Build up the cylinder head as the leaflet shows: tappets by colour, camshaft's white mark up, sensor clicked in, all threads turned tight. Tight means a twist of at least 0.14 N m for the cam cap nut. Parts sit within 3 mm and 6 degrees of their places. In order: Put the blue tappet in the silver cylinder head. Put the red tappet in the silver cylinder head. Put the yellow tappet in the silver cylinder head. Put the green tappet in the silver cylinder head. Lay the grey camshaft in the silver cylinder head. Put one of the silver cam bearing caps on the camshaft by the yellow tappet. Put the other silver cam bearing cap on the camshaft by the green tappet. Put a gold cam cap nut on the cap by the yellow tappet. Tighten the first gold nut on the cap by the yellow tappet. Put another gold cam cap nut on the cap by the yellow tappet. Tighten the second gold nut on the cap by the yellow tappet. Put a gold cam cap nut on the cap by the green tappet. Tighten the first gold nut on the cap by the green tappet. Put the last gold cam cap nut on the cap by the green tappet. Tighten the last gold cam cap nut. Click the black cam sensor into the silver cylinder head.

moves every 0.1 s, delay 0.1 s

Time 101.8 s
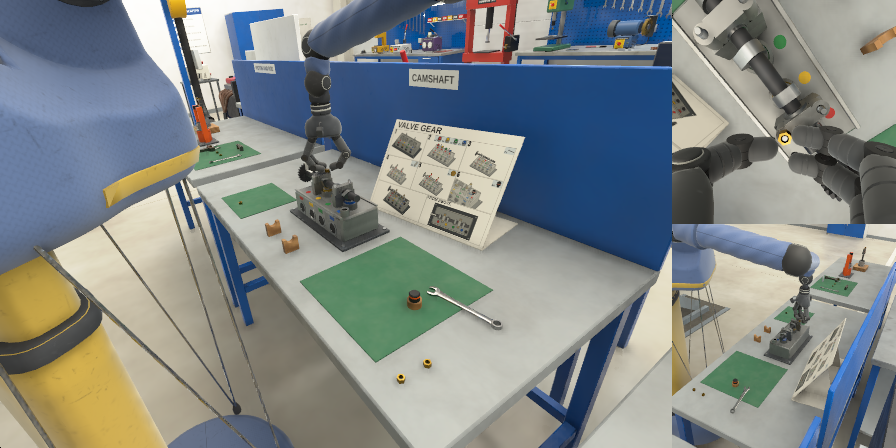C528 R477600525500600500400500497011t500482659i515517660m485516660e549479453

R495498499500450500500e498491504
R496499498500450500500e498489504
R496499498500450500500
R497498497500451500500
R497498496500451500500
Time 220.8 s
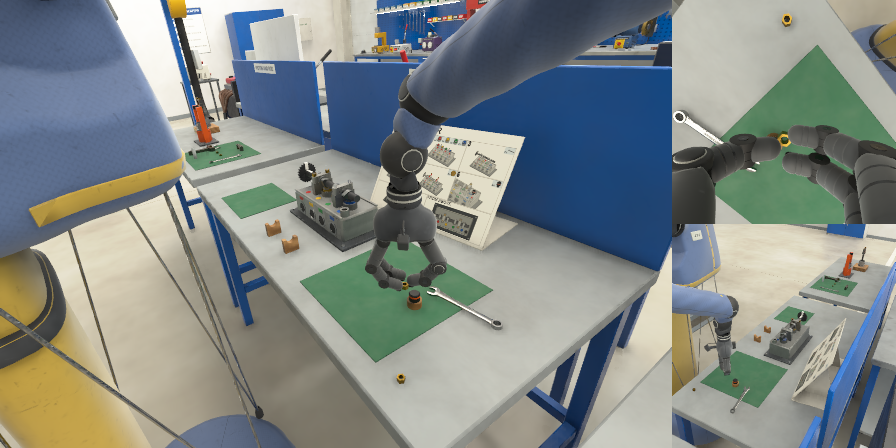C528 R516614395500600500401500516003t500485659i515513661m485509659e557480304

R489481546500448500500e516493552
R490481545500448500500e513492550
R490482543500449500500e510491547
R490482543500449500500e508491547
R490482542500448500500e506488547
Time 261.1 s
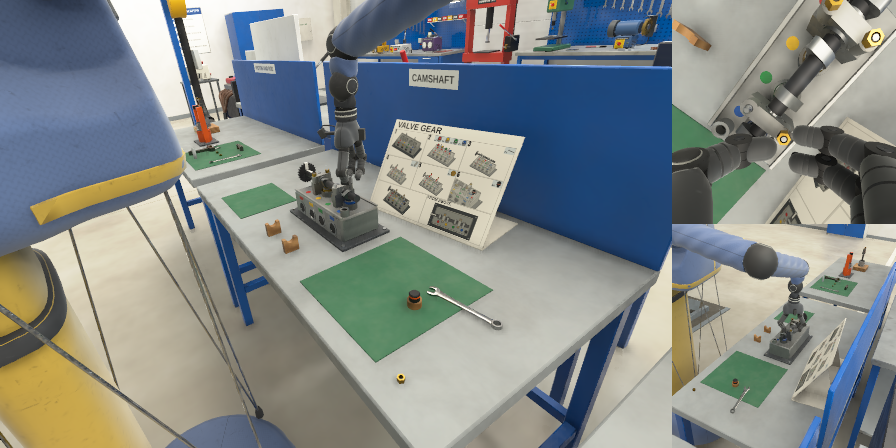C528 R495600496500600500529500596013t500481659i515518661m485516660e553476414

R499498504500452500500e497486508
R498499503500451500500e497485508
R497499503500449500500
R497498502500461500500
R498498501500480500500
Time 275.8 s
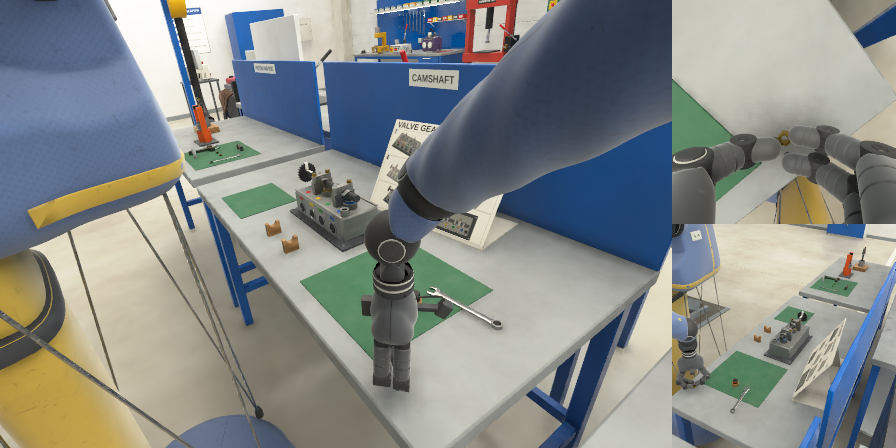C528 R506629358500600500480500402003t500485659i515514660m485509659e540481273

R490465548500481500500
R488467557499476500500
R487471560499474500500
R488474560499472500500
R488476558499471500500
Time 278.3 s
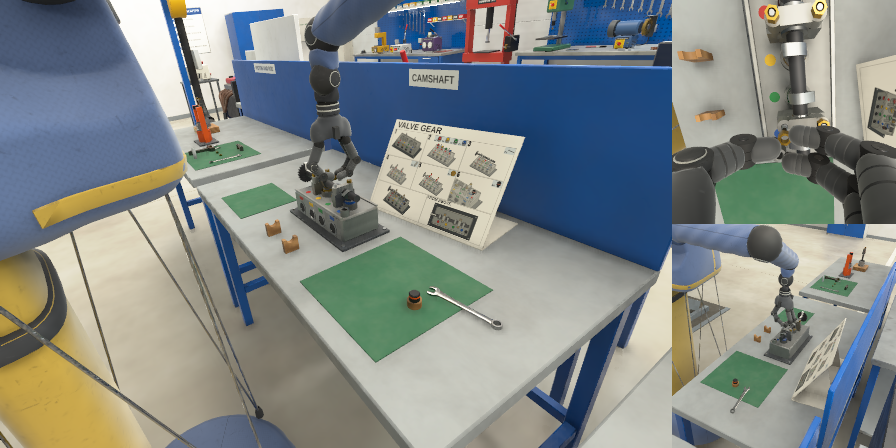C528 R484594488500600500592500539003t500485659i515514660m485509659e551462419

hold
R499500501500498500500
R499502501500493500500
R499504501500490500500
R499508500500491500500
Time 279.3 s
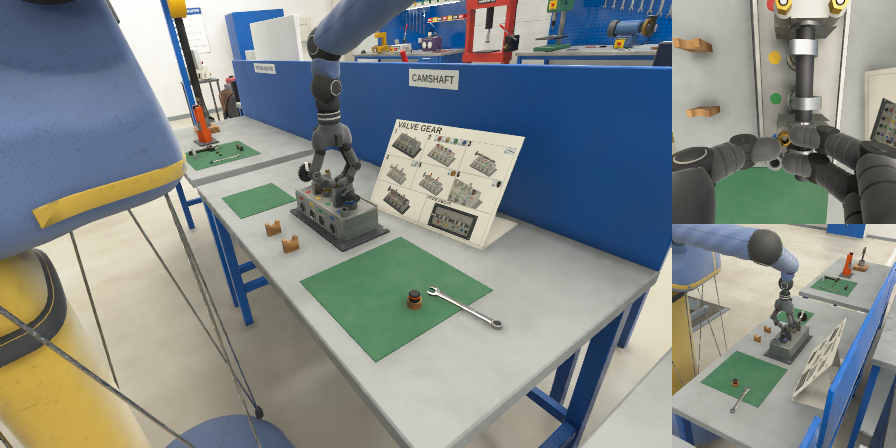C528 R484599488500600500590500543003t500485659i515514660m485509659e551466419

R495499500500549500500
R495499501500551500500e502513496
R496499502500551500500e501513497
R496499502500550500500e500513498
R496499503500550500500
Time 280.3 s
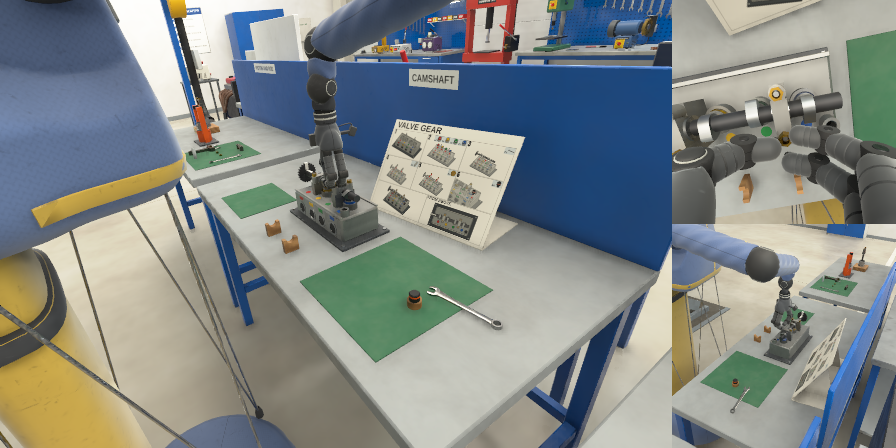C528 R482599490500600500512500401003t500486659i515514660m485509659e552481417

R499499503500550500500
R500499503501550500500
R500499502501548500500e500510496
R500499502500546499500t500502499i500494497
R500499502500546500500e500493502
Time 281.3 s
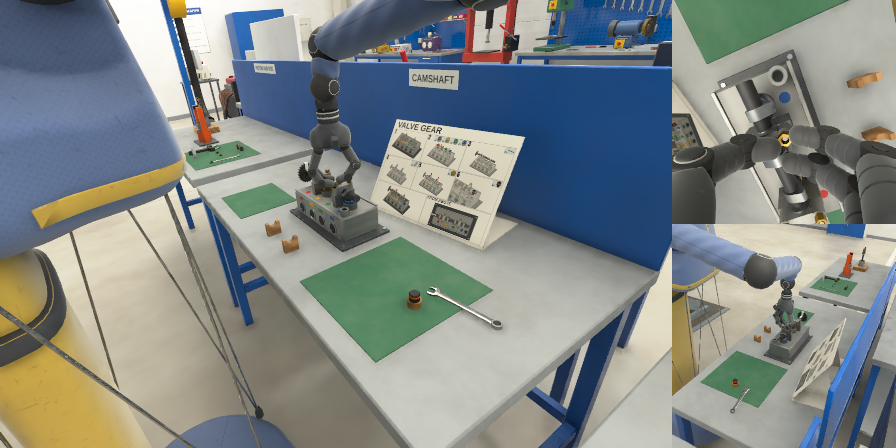C528 R484599492500600500400500506003t500486659i515514660m485509659e552486415

R502499499500548500500e502489499
R501499499500546499500
R501499498500547500500e502505494
R501499498501549500500
R500499497501549500500e502500495
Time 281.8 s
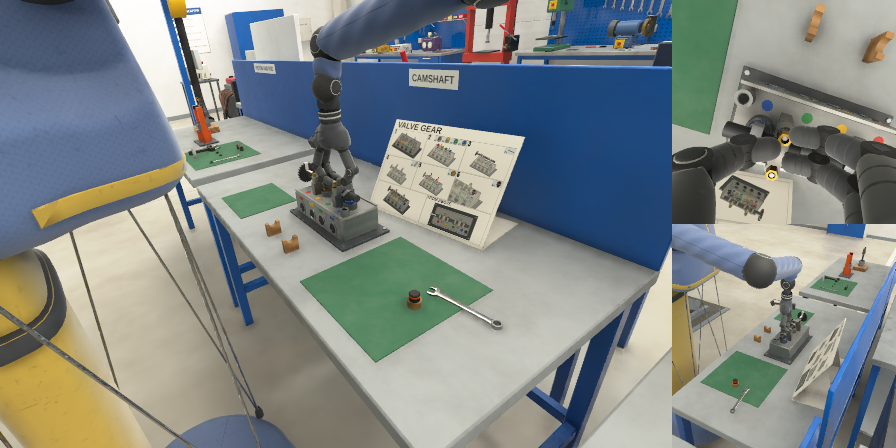C528 R485599491500600500434500575003t500486659i515514660m485509659e552485414

R500499497500548500500e501491500
R499499497500546500500i500495498
R498499497500547500500t500501500i500498499e502506494
R497499497500548500500t500500499i500501500
R497499498500541500500t500498500i500502500m500502500
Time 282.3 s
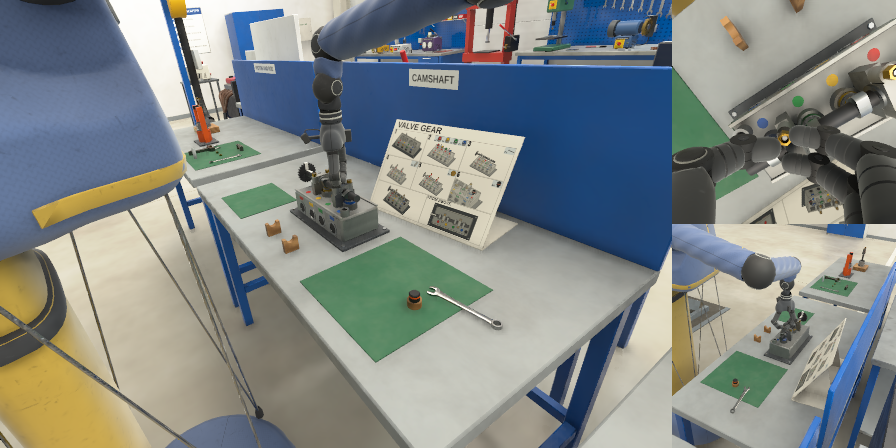C528 R485599490500600500515500599003t500485659i515514660m485509659e553485413

R498499499500523500500t500497500i500504500m500504500
R498499499500508500500i500502500m500504500
Rm500505501
Ri500499500
R499499501500492500500
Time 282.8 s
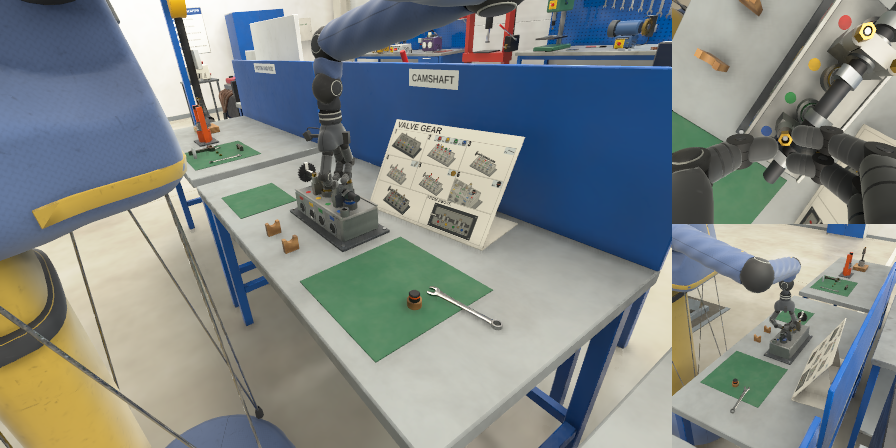C528 R485599489500600500544500590010t500482659i515517660m485514660e553488411

R500499503500474500500m500502500e500493502
R500499504500459499500
R499499504500453499500
R498500503500451500500e500490503
R498499503500450500500
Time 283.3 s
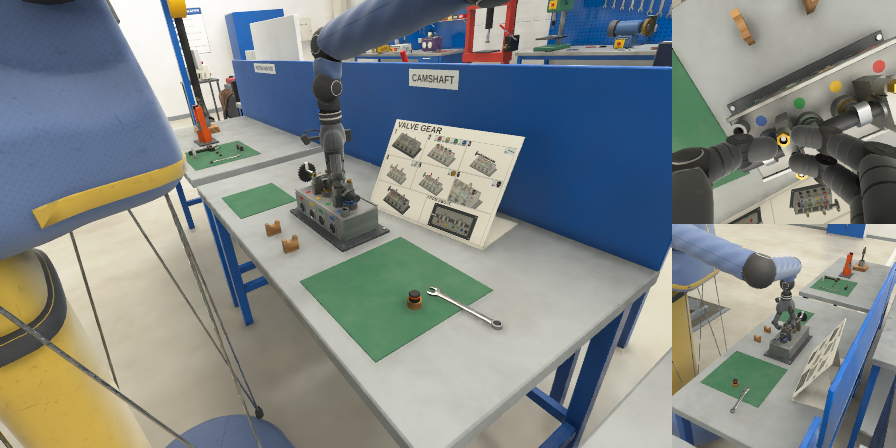C528 R485600491500600500485500599011t500482659i515516660m485516660e553484413

R498498502499451500500
R497498502499451500500e499489505
R496499502500451500500
R496499502500450500500e498488506
R495499501500450500500e498486506
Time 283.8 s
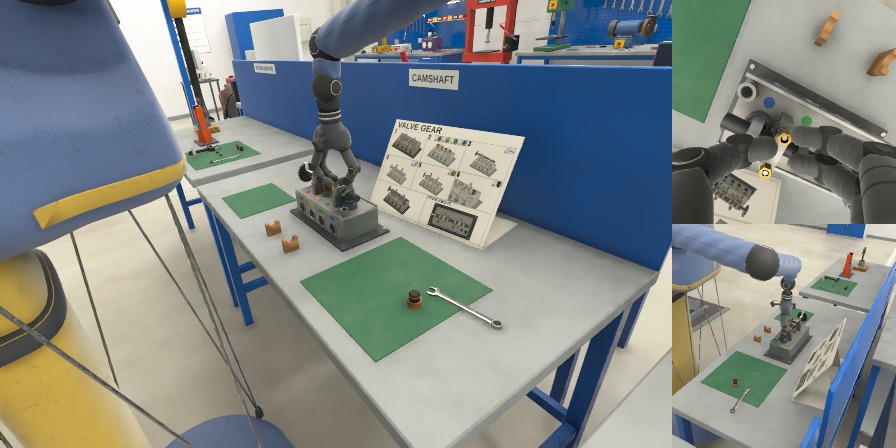C528 R484600492500600500409500541011t500482659i515516660m485516660e552477418

R496498501500450500500
R495499500500451500500
R496499499500451499500
R496498499500451499500
R496499498499451500500e498485506
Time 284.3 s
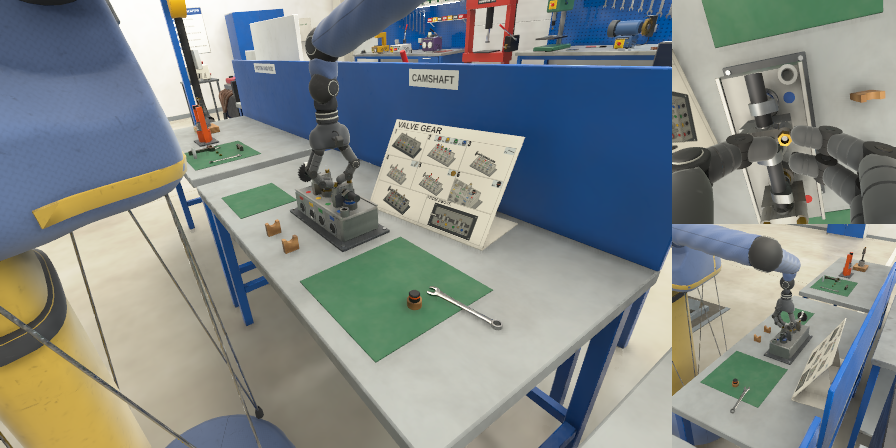C528 R483599492500600500408500461011t500482659i515516660m485516660e551471420

R496499498499450500500e498484505
R497498498500450500500e498486503
R497499497500451500500
R498499496500451500500e498487503
R498497497500451500500e498484503
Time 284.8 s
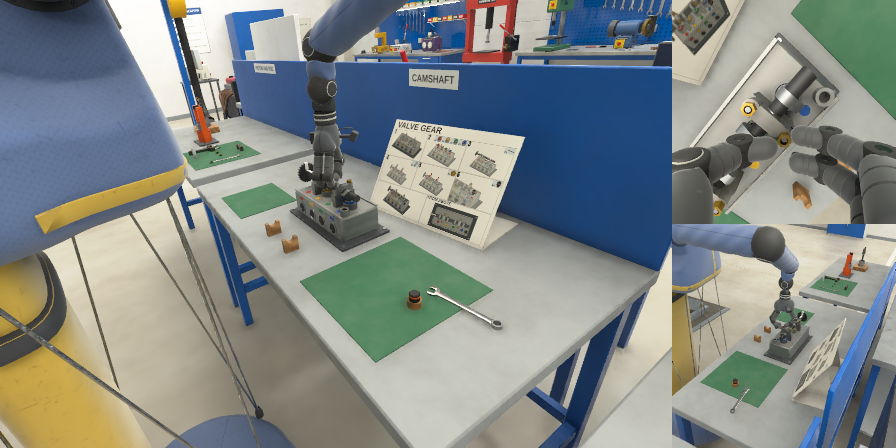C528 R481599490500600500483500402011t500482659i515516660m485516660e549462424

R499499497500450500500
R499501497499450500500
R501497497500450500500e497484502
R500498497500451500500
R501498498500451500500
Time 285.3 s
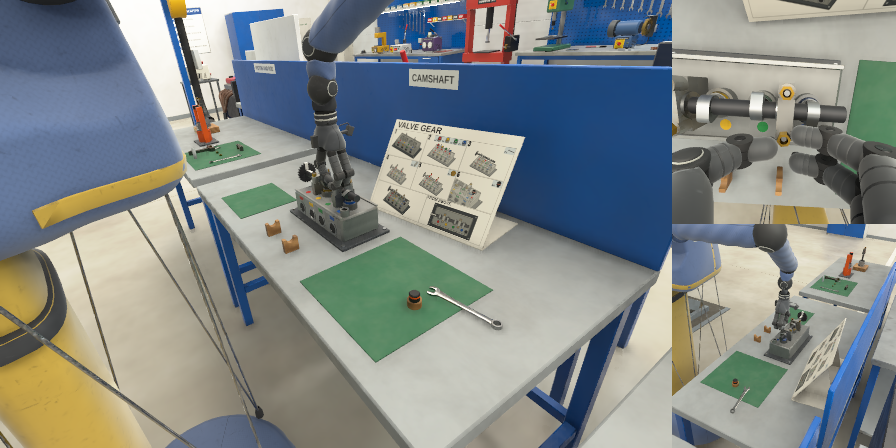C528 R482599489500600500568500426011t500482659i515516660m485516660e547454426

R502499498499450500500t500503499i500498500m500498500e496485504
R502499499499450500500t500506499i500495500m500495500
R502499500500451500500t500502500
R503499500500451500500t500499500i500495500m500495500e494484505
R503499500500450500500i500500499m500495500
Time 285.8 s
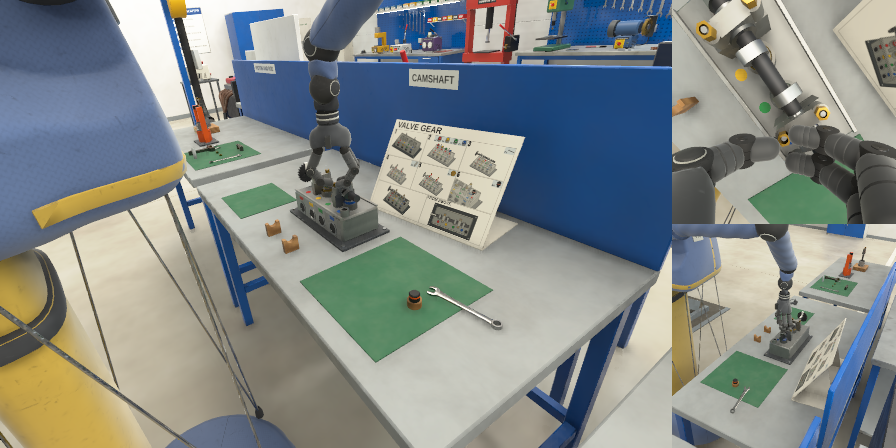C528 R484599488500600500600500508006t500483659i515513661m485511660e543445429

R502499501500457500500t500501499i500499499m500498500
R499499500500491500500t500504498i500497498m500500499
R497499499500528500500t500507497i500494498m500498498
R495499499500547500500m500497498e507516494
R495499500500549500500t500508496i500493497m500497498
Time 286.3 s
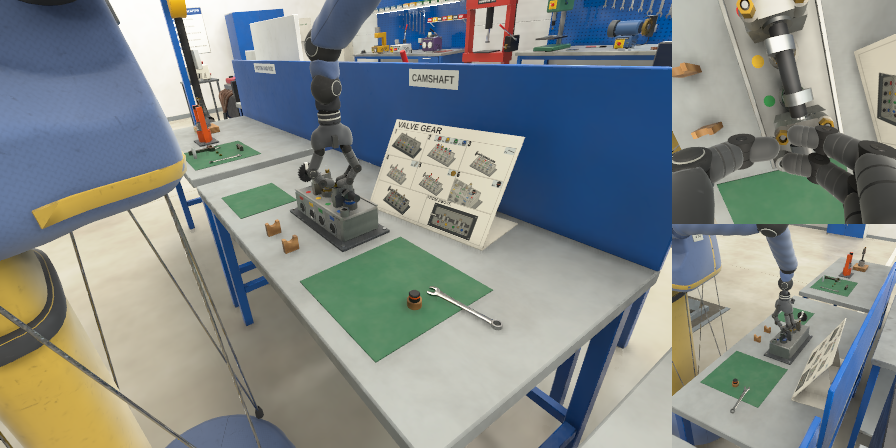C528 R484599488500600500599500515004t500484659i515513660m485508659e543444429

R495499501500550500500
R496499502500549500500t500508495i500491496m500498499
R496499502500550499500e506517494
R496500503500550499500e504515497
R497499503500550500500
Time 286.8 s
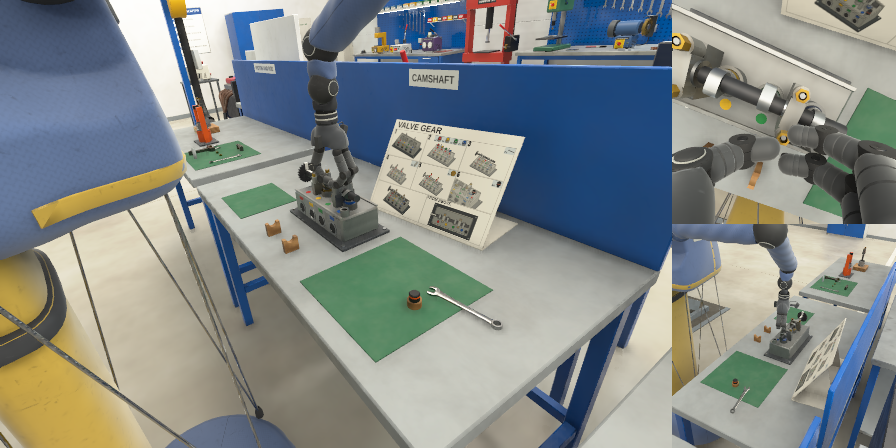C528 R482599489500600500573500432002t500485659i515513661m485505657e546452426

R497499503500550500500
R498500503500550500500
R498500503501550500500e504515494
R499499503501550500500
R499499503500549500500
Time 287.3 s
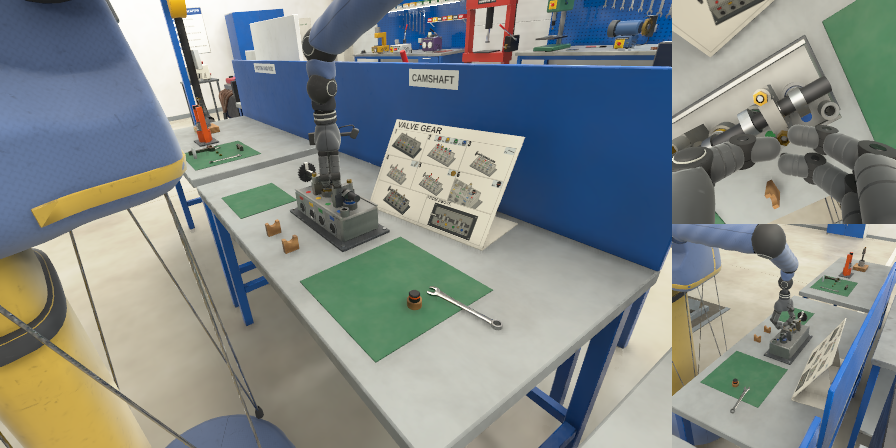C528 R481599490500600500490500401001t500485659i515513661m485505657e548461424

R500499503500549500500
R501499503500549500500e503515496
R501499503500550500500t500508496i500490494m500499500
R501499502500549500500
R501499502500549500500e504514492
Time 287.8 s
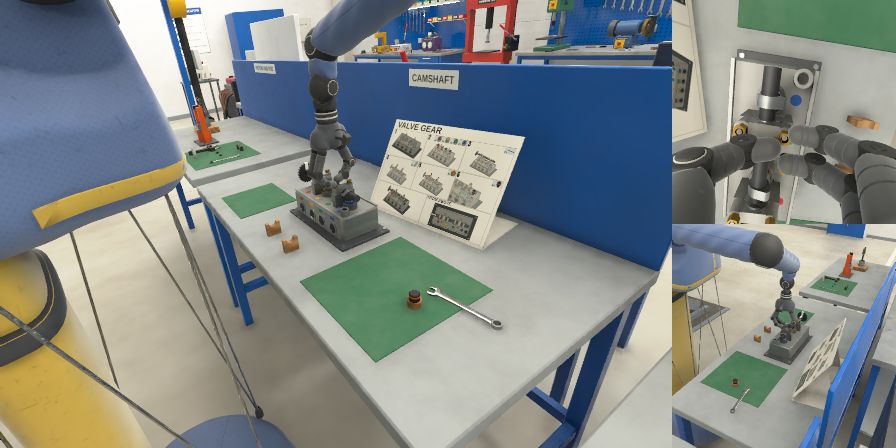C528 R482599492500600500411499455001t500486659i515513661m485504657e551470421

R501500501500549499500
R501500501500550499500
R501499500501550500500e503512492
R501499500501549500500
R501499499500549500500
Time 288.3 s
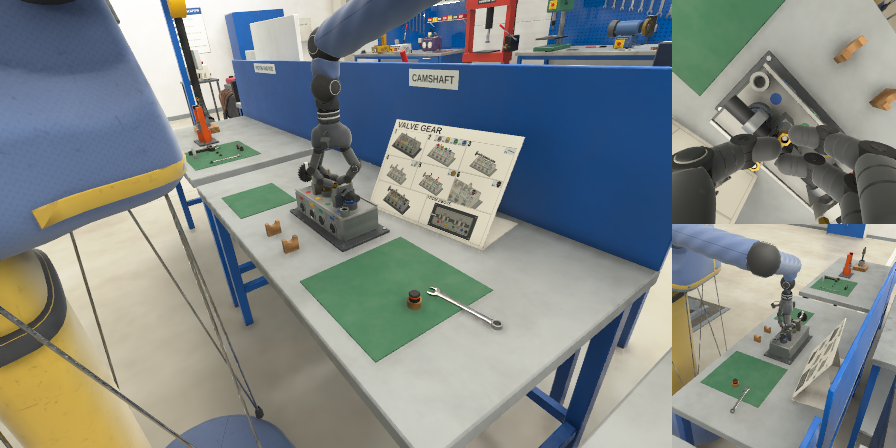C528 R484599492500600500410500543001t500486659i515514661m485504657e552476417

R501499499500550500500
R501499499500550500500e503513491
R500499498500549500500
R500499498500550499500
R499499498500550499500t500504498i500492496e502511493
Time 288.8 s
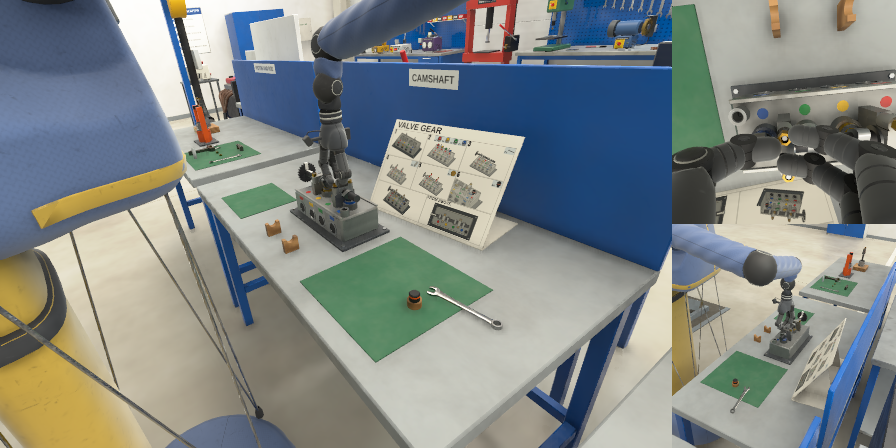C528 R485599491500600500470500595001t500486659i515513661m485504657e553482414

R499499498501550500500t500501499i500498499
R498499498501548500500t500499500i500501500m500501500
R498500498500533500500t500498500i500503500m500503500e501506496
Rt500497499i500505500m500504500
Rt500496500i500505500m500504500
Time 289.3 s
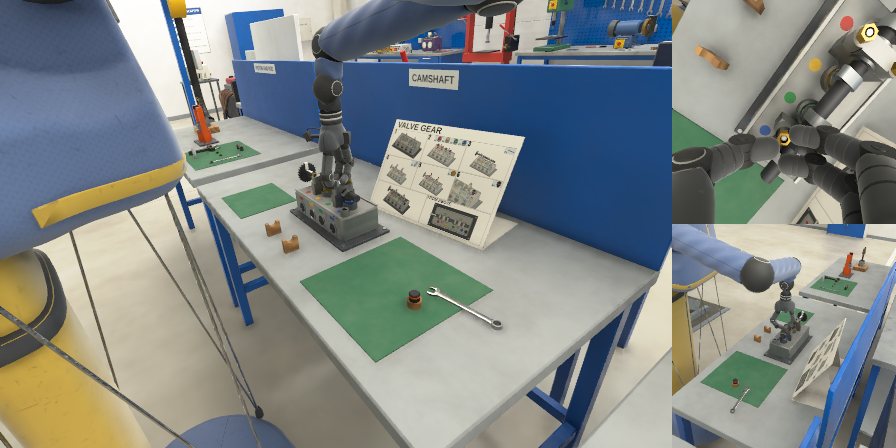C528 R485600489500600500543500590004t500484659i515515661m485506657e553487412

Ri500502500m500504500
Rt500501500m500506502
Ri500499499m500506502
Ri500498499m500505502
R499499499m500503502
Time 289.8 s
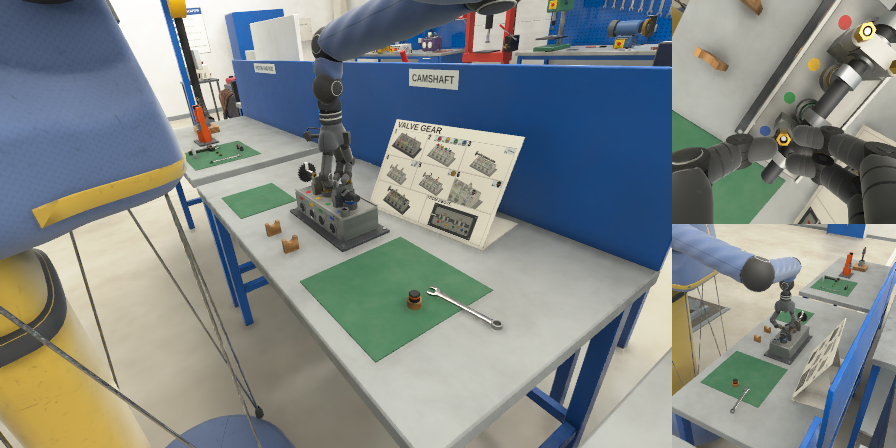C528 R485599489500600500543500590010t500482659i515518661m485513658e553487412

hold
Rm500501501
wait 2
R499499502500480500500
R499499503500460500500
R499499503500451499500
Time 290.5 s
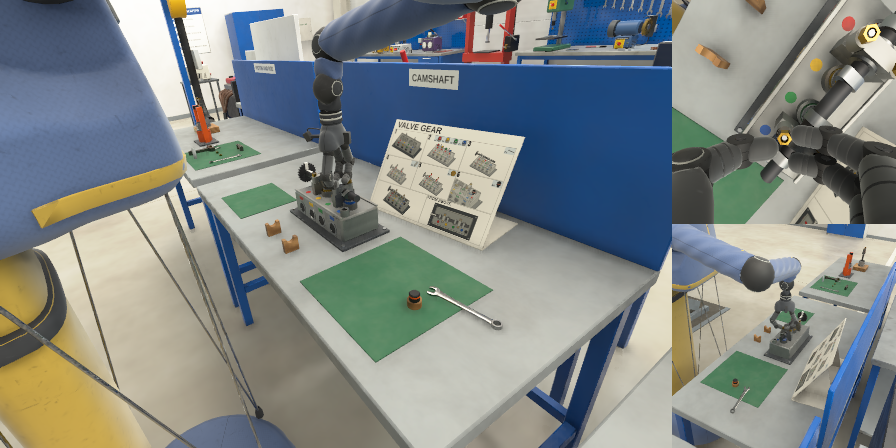C528 R485600490500600500525500597010t500483659i515516660m485515660e553486412

R498499503500451499500e499488506
R498498504500451500500
R498498503499451500500
R497499502499450500500e499489505
R496499502500450500500
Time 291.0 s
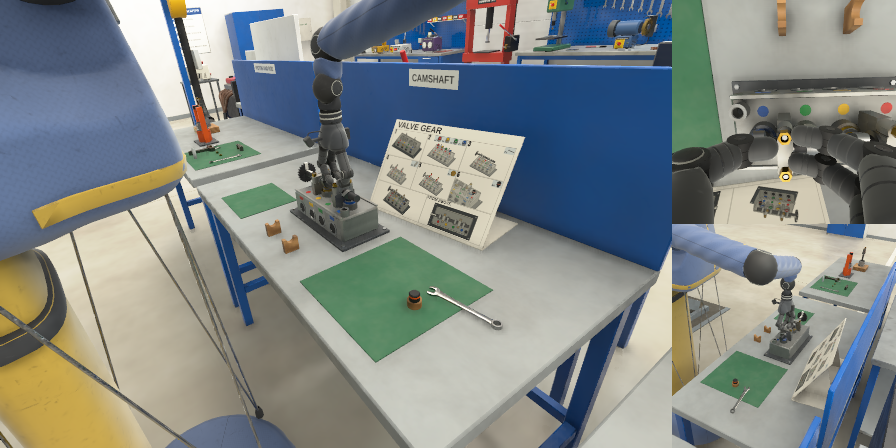C528 R485600491500600500447500585010t500483659i515516660m485515660e553481415

R496498502500450500500
R495499502500451500500e498488506
R495499501500450500500
R495498500500451500500
R496499498499451500500
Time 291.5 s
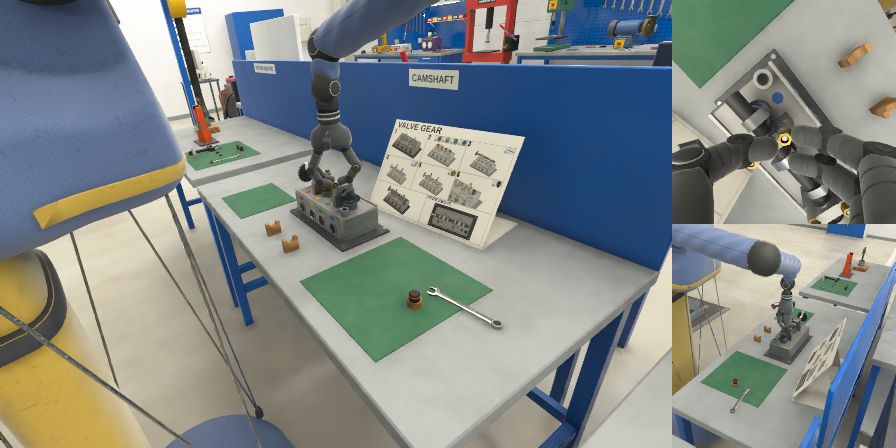C528 R483600492500600500400500509010t500483659i515516660m485515660e551474419

R496498499500450500500e497487506
R496498499500450500500e497485506
R496499498500450500500e498486505
R497499497500450500500
R498498497500451500500
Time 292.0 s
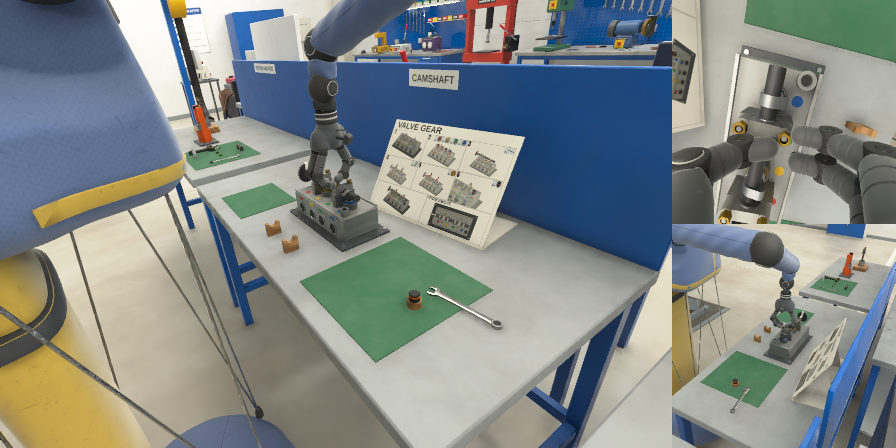C528 R482600491500600500432500427010t500483659i515516660m485515660e550467422

R498500496500451500500e497487504
R498499497500450500500
R498498497500450500500
R499498497500450500500
R500499497500450500500e497485503
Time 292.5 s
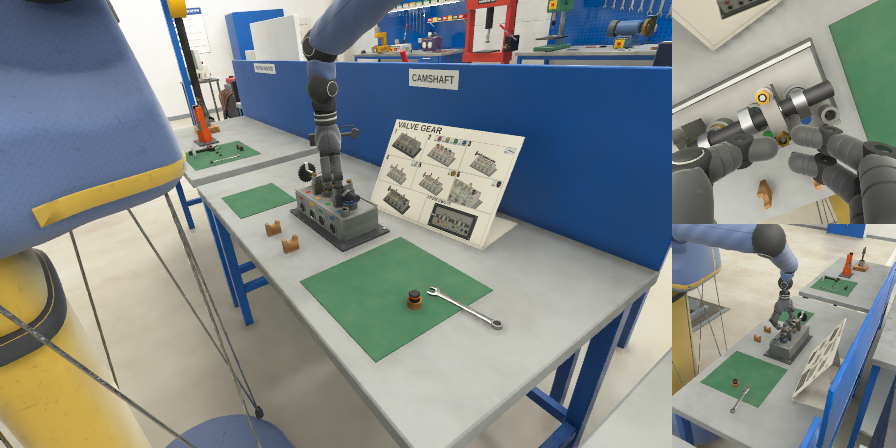C528 R481600490500600500516500401010t500483659i515516660m485515660e548459424

R501499497500451500500
R502498498500450499500
R501498498500450500500t500501500i500499500m500499500
R502499499499451500500t500505500i500495500m500495500e495484505
R502499499499451500500t500501500i500495500
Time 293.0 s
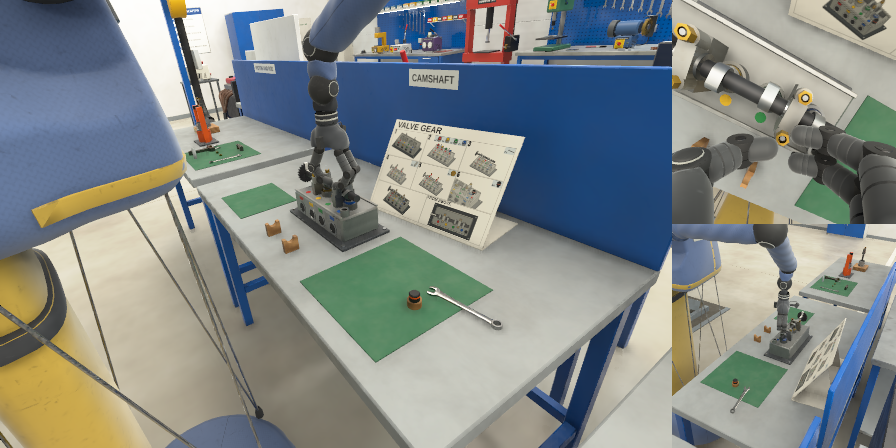C528 R483599488500600500592500460009t500483659i515516660m485515660e545449427

R502499500500450500500i500495500m500495500
R503499500500450500500i500499499m500495500
R502499501500453500500t500503498i500498498m500499499e492485508
R500498501500483500500t500506497i500496497m500498498
R497498500500522500500t500508496i500494497m500497497
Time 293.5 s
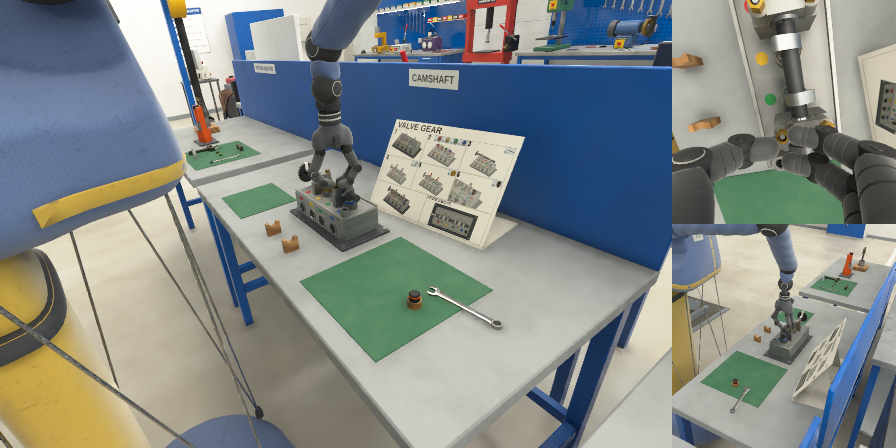C528 R484599488500600500590500543004t500484659i515512660m485509660e542442430

R496499499500544500500t500507496m500498498
R496499500500550500500
R496500501500550500500m500499500e506517494
R496500502500550499500t500507495
R496499502500550499500
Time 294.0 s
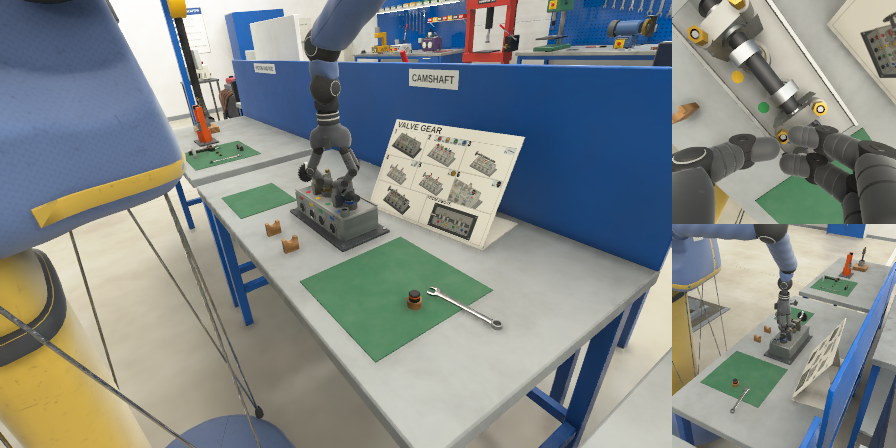C528 R483599488499600500597501474002t500484659i515512660m485506657e545449427

R497499503500550500500
R498499503500550500500e506517493
R498499503500551499500
R499499504500551499500
R499499504501550500500e504516494
